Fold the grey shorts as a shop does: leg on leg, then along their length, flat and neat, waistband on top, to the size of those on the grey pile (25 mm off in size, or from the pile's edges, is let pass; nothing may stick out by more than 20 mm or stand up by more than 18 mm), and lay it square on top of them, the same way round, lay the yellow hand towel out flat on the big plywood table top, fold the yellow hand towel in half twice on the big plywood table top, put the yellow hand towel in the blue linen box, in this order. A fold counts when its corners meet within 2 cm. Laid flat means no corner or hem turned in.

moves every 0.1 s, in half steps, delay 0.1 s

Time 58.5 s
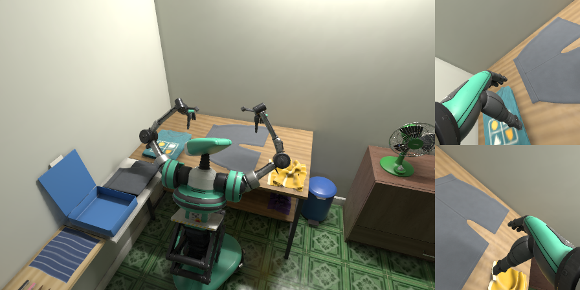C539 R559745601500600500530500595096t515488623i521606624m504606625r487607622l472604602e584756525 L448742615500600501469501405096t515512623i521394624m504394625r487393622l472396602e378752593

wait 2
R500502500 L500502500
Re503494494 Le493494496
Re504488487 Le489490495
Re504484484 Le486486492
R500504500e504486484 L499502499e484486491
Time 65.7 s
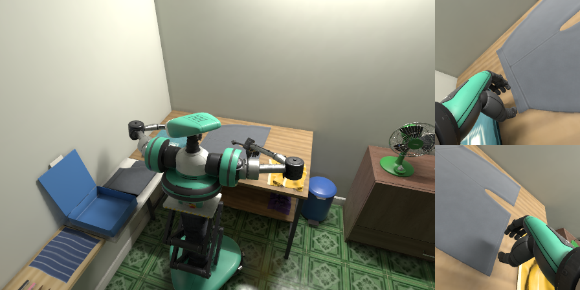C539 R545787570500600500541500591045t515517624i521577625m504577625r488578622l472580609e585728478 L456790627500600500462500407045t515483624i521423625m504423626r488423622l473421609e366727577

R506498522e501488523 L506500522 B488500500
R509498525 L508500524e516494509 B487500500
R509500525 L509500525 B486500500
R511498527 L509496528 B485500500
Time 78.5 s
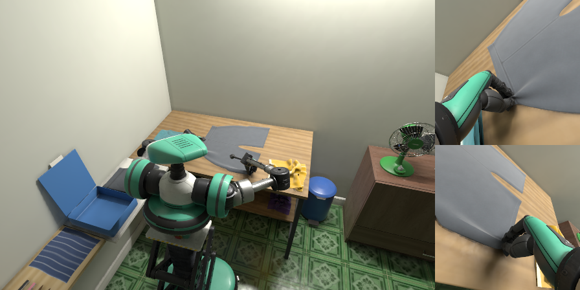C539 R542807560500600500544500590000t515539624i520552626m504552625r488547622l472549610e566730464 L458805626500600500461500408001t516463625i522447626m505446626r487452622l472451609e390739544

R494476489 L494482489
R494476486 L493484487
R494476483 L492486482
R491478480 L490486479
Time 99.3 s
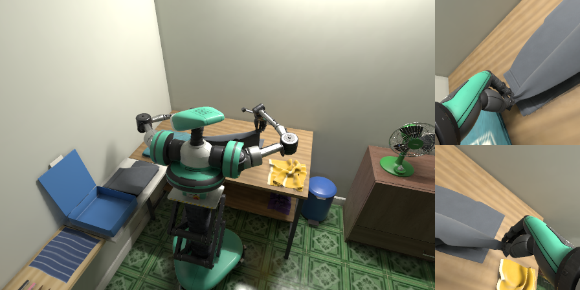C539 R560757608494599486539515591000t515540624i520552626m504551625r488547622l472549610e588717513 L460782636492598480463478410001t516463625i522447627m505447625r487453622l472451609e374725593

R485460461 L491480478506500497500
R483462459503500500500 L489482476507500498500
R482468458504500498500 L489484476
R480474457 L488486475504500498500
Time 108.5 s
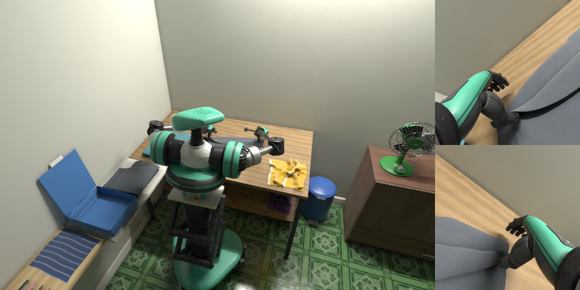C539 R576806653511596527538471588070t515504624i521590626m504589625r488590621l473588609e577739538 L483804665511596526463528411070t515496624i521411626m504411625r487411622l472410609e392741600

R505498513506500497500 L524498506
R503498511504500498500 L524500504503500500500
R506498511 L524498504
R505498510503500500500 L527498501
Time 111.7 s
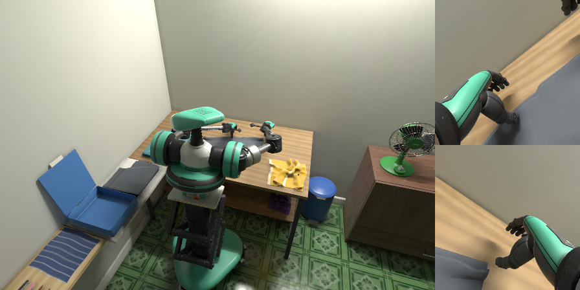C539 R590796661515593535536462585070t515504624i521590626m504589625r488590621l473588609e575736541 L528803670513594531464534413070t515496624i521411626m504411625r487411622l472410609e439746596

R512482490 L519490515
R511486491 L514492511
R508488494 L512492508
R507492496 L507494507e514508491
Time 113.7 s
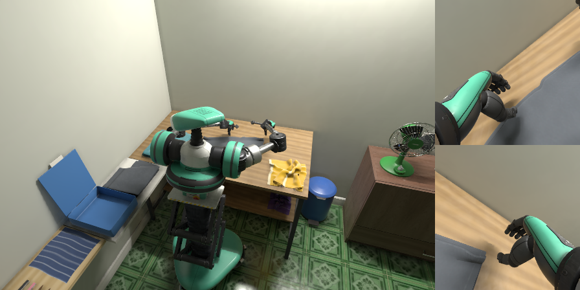C539 R587792653510596524538473589050t515514624i521579626m504580625r488580621l473582609e579730537 L518796664509597522463523410049t515485624i521421625m504420625r487420622l473418609e425744601

R485498486493500504500 L464492480492500503500
R487498488493500504500 L464490483490500505500
R486498489492500503500 L464490483490502505500
R486498489492500503500 L464494483492500503500
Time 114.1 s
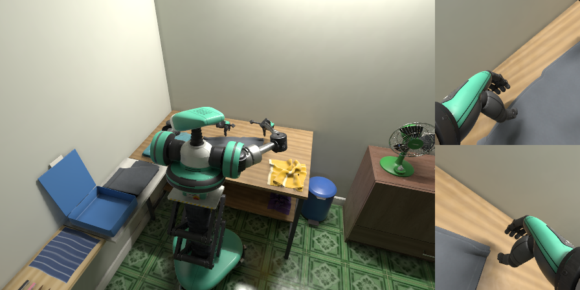C539 R585792651508598520539479590050t515514624i521579626m504580625r488580621l473582609e579730536 L511795660507598516463518409050t515485624i521421625m504420625r487420622l472418609e419742602

R486498489492498503500 L463496484492500503500
R487498490493500504500 L463496484492500503500
R486498489493500504500 L463494484492500503500
R486500489492500503500 L463496487492500503500
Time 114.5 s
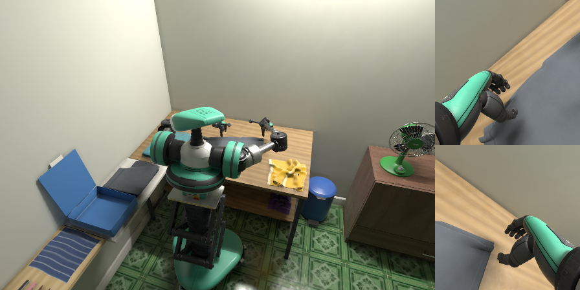C539 R581792648505599514539485591050t515514624i521579626m504580625r488580621l473582609e579729536 L503794656505599510463511408050t515485624i521421625m504420625r487420622l472418609e409741603

R487500490492500503500 L463498487490500505500
R486500489490500505500 L461500485492500506500e466486498
R486498489490500505500 L459500486493500504500
R486500489492500503500 L454500487492500503500
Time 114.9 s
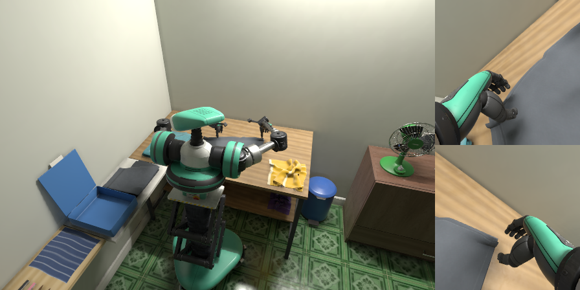C539 R578792645502600507539493592050t515514624i521579626m504580625r488580621l473582609e579728536 L494794653502600504462505408050t515485624i521421625m504420625r487420622l472418609e402739602

R484502488492500503500 L453500489492500503500
R484502488490500505500 L452500487492500503500
R486502489490500505500 L452500487492500503500
R487504490493500504500 L450502489492500503500
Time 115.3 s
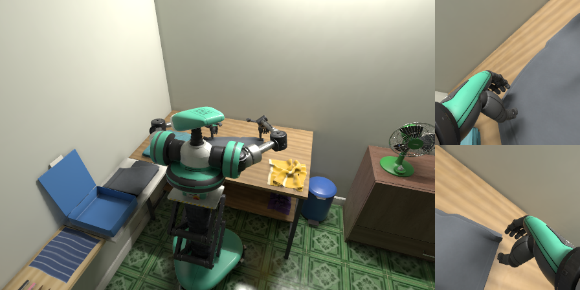C539 R575792643500600500539500592050t515514624i521579626m504580625r488580621l473582609e579727536 L484794650500600499462499407050t515485624i521421625m504420625r487420622l472418609e393739600

R486506489493500504500 L452502490493500504500
R488508489490500505500 L455502493493500504500
R488506492490498505500 L459502494492502503500
R489508495492498503500e495494509 L463504495492500503500
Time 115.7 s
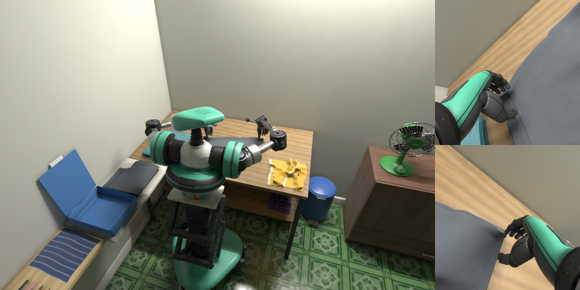C539 R572794640497600494539507592050t515514624i521579626m504580625r488580621l473582609e578727537 L474795648497600493462493408050t515485624i521421625m504420625r487420622l472418609e385739598

R490510496492500503500 L467504497492500503500e481492493
R491510497492500503500 L472504501492500503500e487490496
R494514500493500504500 L477506503494500503500
R497528503 L486524506
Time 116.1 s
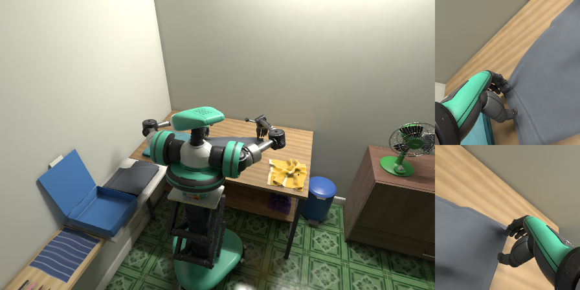C539 R570797640494599488538513592050t515514624i521579626m504580625r488580621l473582609e577727540 L468796647495599488462487408050t515485624i521421625m504420625r487420622l472418609e382737597

R500534508 L493534513499500501500
R502536513499500499500 L499536518
R505532518 L505530521
R509524522 L506522522
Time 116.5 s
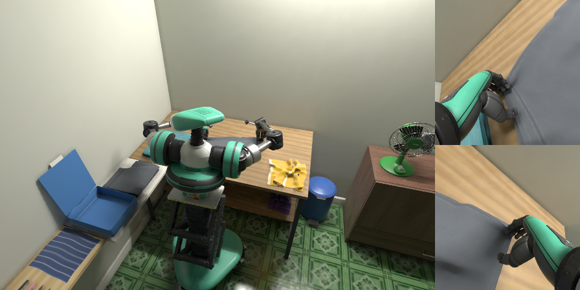C539 R571804642494599487538514591050t515514624i521579626m504580625r488580621l473582609e574731543 L467803651495599487462486408050t515485624i521421625m504420625r487420622l472418609e384740597

R509516522 L509516522
R509510520 L509508520
R509506514 L506504514
L503502508
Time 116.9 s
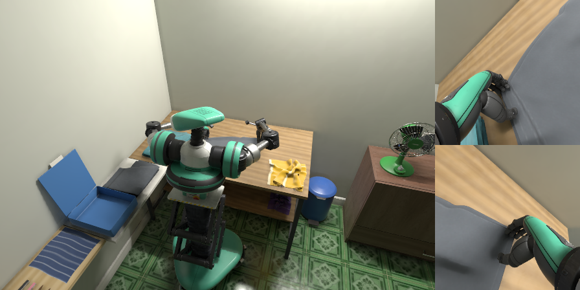C539 R573807646494599487538514591050t515514624i521579626m504580625r488580621l473582609e570734547 L469806655495599487462486408050t515485624i521421625m504420625r487420622l472418609e387742598

R500498503 L500500503
hold
hold
R501500499
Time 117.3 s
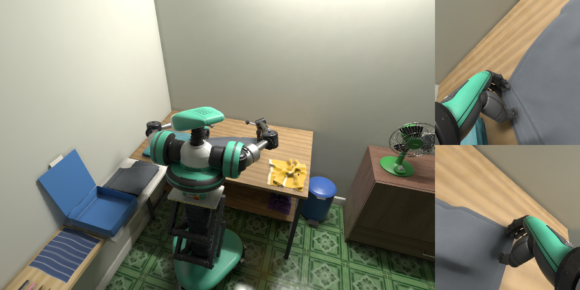C539 R572807647494599487538514591050t515514624i521579626m504580625r488580621l473582609e570734548 L469806656495599487462486408050t515485624i521421625m504420625r487420622l472418609e388742598

R501502499 L500500500
L500502500
R499504499 L499504499
L500504497
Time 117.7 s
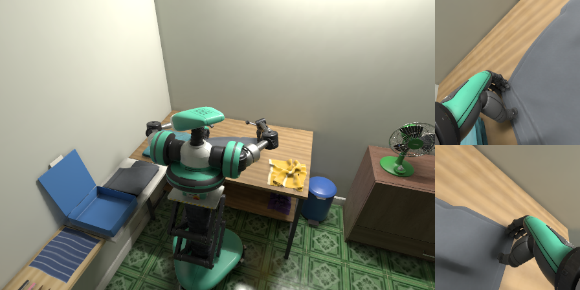C539 R573807647494599487538514591050t515514624i521579626m504580625r488580621l473582609e570734548 L469806656495599487462486408050t515485624i521421625m504420625r487420622l472418609e388742598

R499504499 L500504497
hold
R500504500 L500502500
L500504500
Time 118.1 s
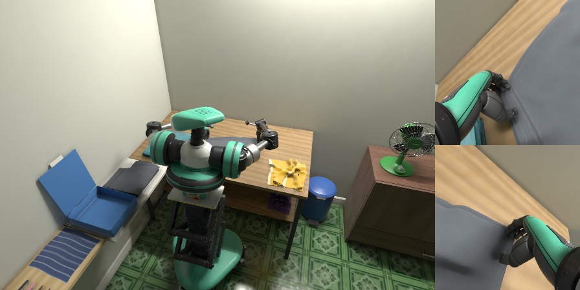C539 R573808647494599487538514591050t515514624i521579626m504580625r488580621l473582609e570735548 L469807655495599487463486408050t515485624i521421625m504420625r487420622l472418609e388742598

R500502500
hold
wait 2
R499490499 L500492500
R499482499 L500482500
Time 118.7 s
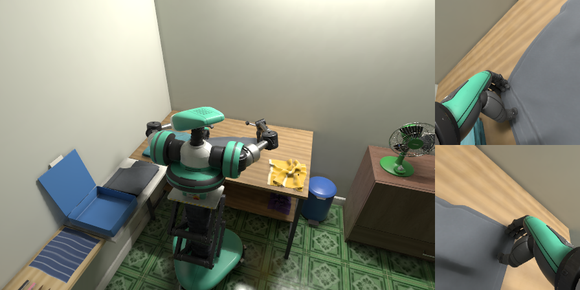C539 R573808647494599487538514591050t515514624i521579626m504580625r488580621l473582609e570734548 L469807655495599487463486408050t515485624i521421625m504420625r487420622l472418609e388742598

R500470500 L500470500
R501464499 L499464499
R501460499 L500460500
R501462499 L500460500
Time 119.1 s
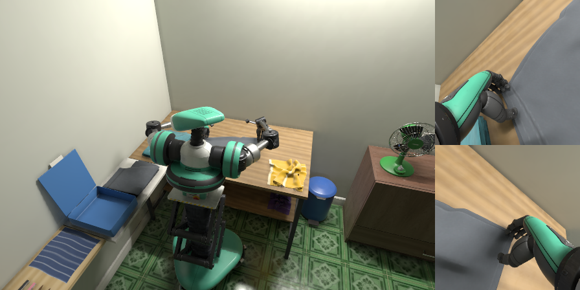C539 R573802647495599487538514591050t515514624i521579626m504580625r488580621l473582609e571732546 L469801655495599487463486408050t515485624i521421625m504420625r487420622l472418609e387740598

R499468499 L500468500
R500476500 L500476500
R499488501
L500496500
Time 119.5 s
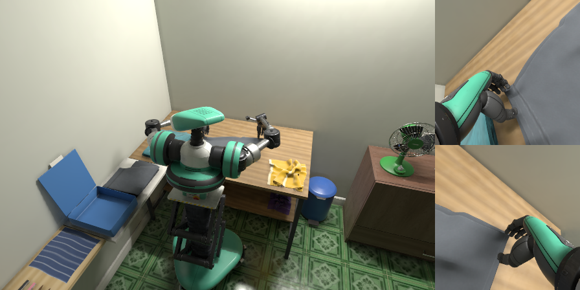C539 R573796647494599487538514591050t515514624i521579626m504580625r488580621l473582609e572730546 L469795655495599487462486408050t515485624i521421625m504420625r487420622l472418609e386738599

hold
hold
hold
R501498496501498501500t500497500i500503500m500502500r500503500l500503500 L507498496500498500500t500503500i500497500m500497500r500497499l500497500
R503498494501494501500t500495500i500505500m500505500r500505500 L517498488501496499500t500505500i500495500m500495500r500495499l501498500
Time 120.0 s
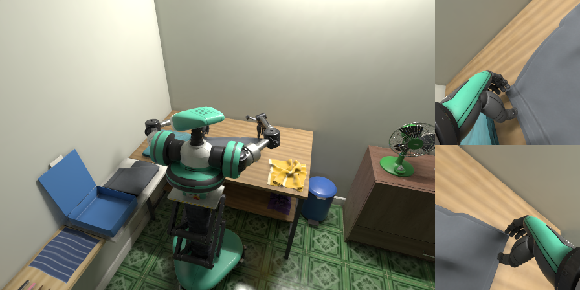C539 R572796646494599488538514592051t515514624i521580626m504580625r488580621l473583609e572730546 L469795655495599487463486408051t515486624i521420625m504420625r487420622l472417609e387738599

R506498494501490501500 L526498481501492499500l501498500
R505498491501486501500l500502500 L535498475501490499500l500498500
R507496490503482503500l500502500 L546498469503488497500e530496509
R508496488504480504500 L553496465503484497500l499498500
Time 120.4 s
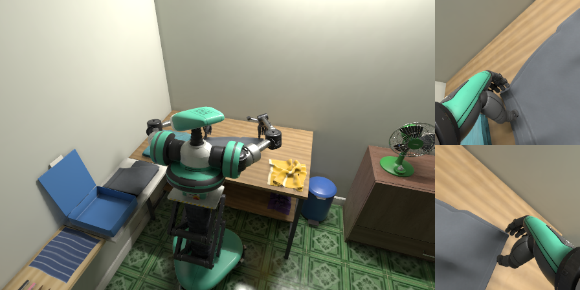C539 R574795645494599488528513595059t515510624i521584626m504584625r488585621l472586609e574730543 L477795650497599488469488406059t515490624i521416625m504416625r487415621l473414609e391738600

R510496487504478504500 L556496465504484498500l500499500
R508496486503476503500 L557496463504484498500
R507496487503478503500 L556498462503484497500
R508496488503478503500 L556498462503484497500
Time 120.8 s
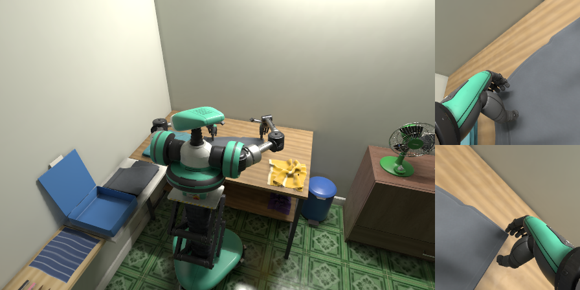C539 R576795642494599490512511599060t515510624i521584626m504584625r488585621l472587609e577732539 L489794643501600491481491402059t515490624i521416625m504416625r487415621l473413609e400739602

R510496487503478503500 L556498462503484497500
R510496487504478504500 L557496463503482497500e557500504
R508496486504478504500e510502487 L556496462504482498500e559498501
R510496487503478503500 L556496462504484498500e559500498
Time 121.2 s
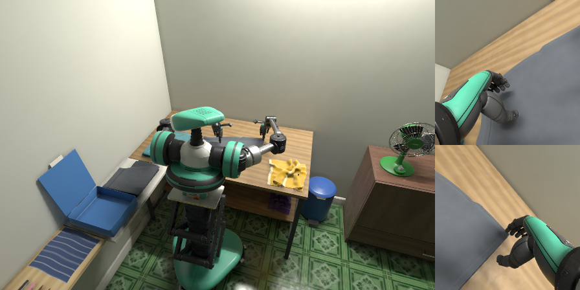C539 R577794640493599491495508600060t515510624i521584626m504584625r488585621l472587609e579733536 L501794635504600493494494400059t515490624i521416625m504416625r487415621l473413609e412740603

R510494487504478501500 L557496463503484497500
R508496486503478503500 L556498465503484497500
R507496487503478503500 L556498462504484498500
R508496488503478503500 L556498462504484498500
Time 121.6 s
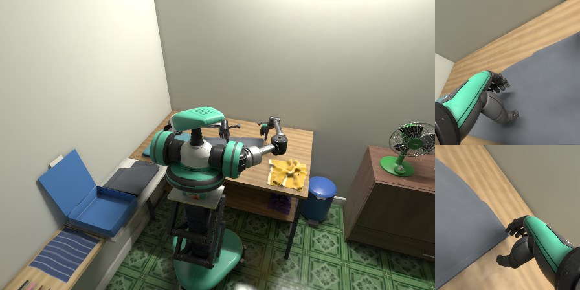C539 R579793637493599493481506598060t515510624i521584626m504584625r488585621l472587609e580734535 L512793629506600496504496400059t515490624i521416625m504416625r487415621l473413609e422741602

R510496487504478504500 L556496462503484497500
R508496486504478504500 L556496462504484496500e565498478
R510496487503478503500 L556498462504484496500
R508496488503478503500 L554496463503484497500
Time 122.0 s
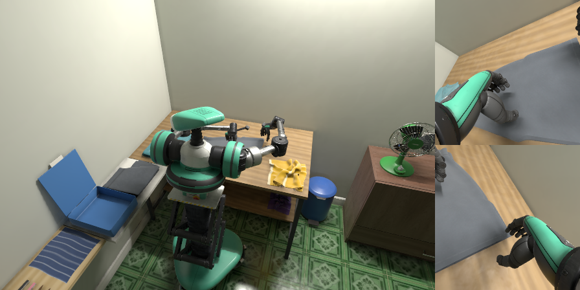C539 R581793635492600495465502594060t515510624i521584626m504584625r488585621l472587609e580736534 L524793621508600500516498401059t515490624i521416625m504416625r487415621l473413609e436742598

R505498489503480503500 L549498466501486499500
R505498491503484503500 L540498472504488498500
R504498493501488501500 L529498481504492498500
R503498494500492500500 L521498487501494499500
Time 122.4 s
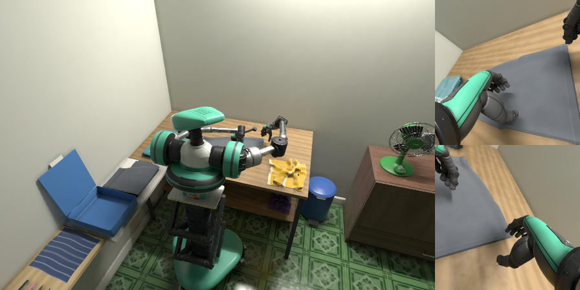C539 R583792633491599496452499588060t515510624i521584626m504584625r488585621l472587609e579737535 L535792614510599503526500403059t515490624i521416625m504416625r487415621l473413609e451742591

R500498497 L510498493
L503498497
hold
hold
B500499502
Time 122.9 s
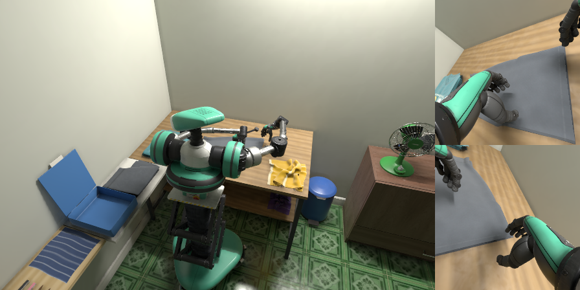C539 R583792632491599495450500587060t515510624i521584626m504584625r488585621l472587609e579737535 L536792613510599503528500404059t515490624i521416625m504416625r487415621l473413609e452742590

B498494509
B495488518
B492482528
B491476537
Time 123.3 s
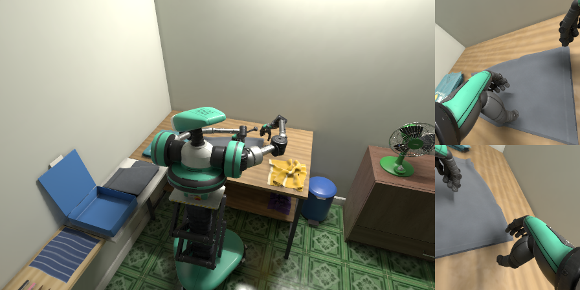C539 R580792635491599495446500584060t515510624i521584626m504584625r488585621l472587609e581737538 L534792614510599503532500405059t515490624i521416625m504416625r487415621l473413609e452742586

B489470546
B487465553
B486461560
B485457566
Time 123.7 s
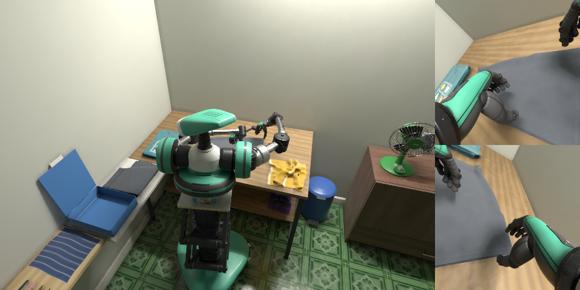C539 R570792643492599493434500575060t515510624i521584626m504584625r488585621l472587609e586737547 L528792615509599505546500411059t515490624i521416625m504416625r487415621l473413609e451742575

B484455570
B483453572
B483452574
B483451574
